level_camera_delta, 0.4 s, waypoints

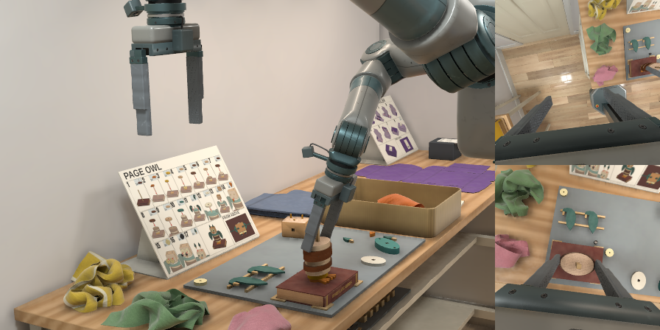R 147 544 1739, -28 94 17, 52 0 85, 87. L -137 197 1328, 0 100 0, 55 0 83, 128. Base. Camera 680, -1 20 98, 100 3 0

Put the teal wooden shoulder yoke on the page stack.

R502438503499501499500 L500500500500500500500 B500500500
